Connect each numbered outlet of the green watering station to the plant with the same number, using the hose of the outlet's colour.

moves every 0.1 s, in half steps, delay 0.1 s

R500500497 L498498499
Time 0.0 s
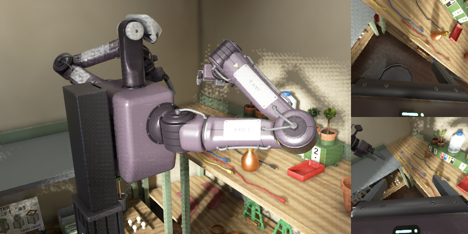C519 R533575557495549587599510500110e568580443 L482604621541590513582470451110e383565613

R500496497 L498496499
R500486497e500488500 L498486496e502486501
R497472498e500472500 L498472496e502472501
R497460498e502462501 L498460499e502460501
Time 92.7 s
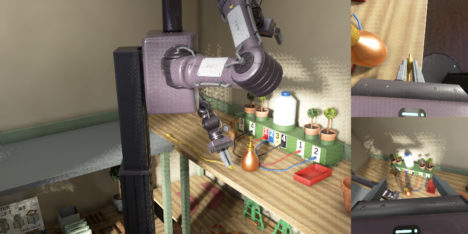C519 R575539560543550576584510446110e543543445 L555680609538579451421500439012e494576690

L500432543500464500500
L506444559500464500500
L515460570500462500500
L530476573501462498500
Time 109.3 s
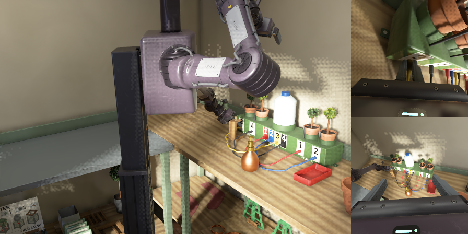C519 R574538560543549576584510446110e543543445 L588683733577563496543443430012e504594681

L501494496499498497500
L494498491498500499500
L493498488
hold
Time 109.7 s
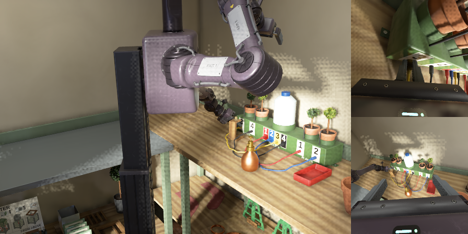C519 R576539561543550575583510446110e543543445 L588683733578563496542443430012e501593682

L495498489
hold
L495498489499502502516
hold
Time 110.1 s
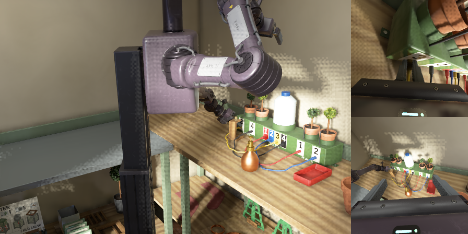C519 R575539560543550576583510446110e543543445 L588683733578563496543443430012e500594682

L494498491
L496498492
hold
L501498498
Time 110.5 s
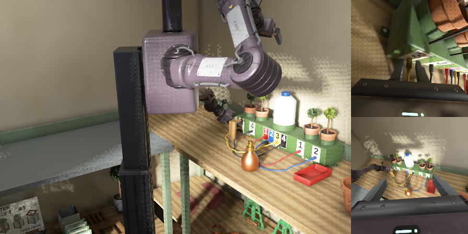C519 R575538560543550576584510446110e543543445 L588683732577563495543443430028e500593682

L498496499
L486484503
L471468507
L456450512
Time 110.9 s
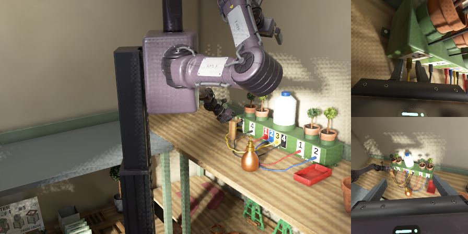C519 R575539560543550576584510446110e543543445 L586681733577564495543443430028e499593682

L445438514
L437432511
L430434504
L423442496
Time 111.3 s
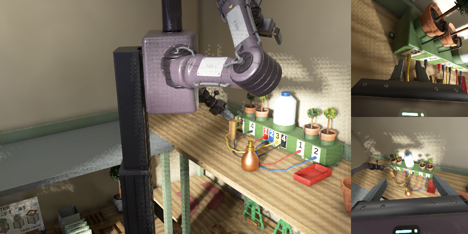C519 R575538560543550576584510446110e543543445 L574668736577564495543443430028e484585685

L418448489e419478477
L421452485499498497500e425494469
L427456487e439502469
L445466492e462508474
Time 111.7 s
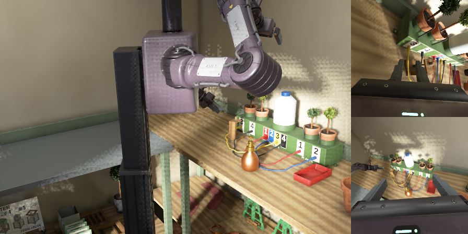C519 R575538560543550576584510446110e543543445 L557657734577563496543443430028e466580681

L465476495e479510481
L485488497e493508493
Le501504498
L498498499
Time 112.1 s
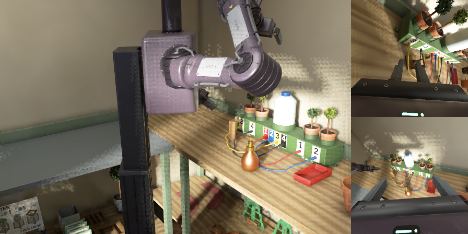C519 R575539560543550576584510446110e543544445 L551653734578563496543442430028e460581676

hold
hold
hold
L498498496
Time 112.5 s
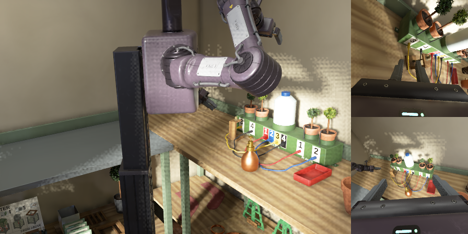C519 R575538560543550576584510446110e543543445 L551653734578563495543442430028e460581676

hold
L497498498
L497498498
hold
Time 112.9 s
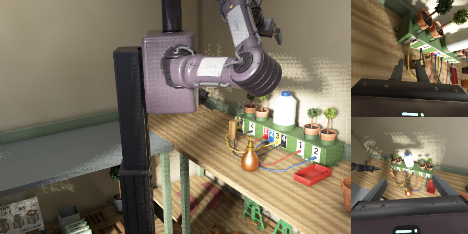C519 R575539560543550576584510446110e543543445 L551653734578563495543442430028e460581676

hold
hold
hold
hold
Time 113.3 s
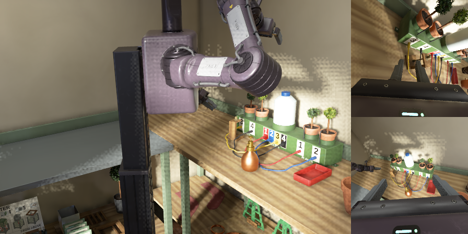C519 R575538560543550576584510446110e543543445 L551653734578563495543442430028e460581676

done
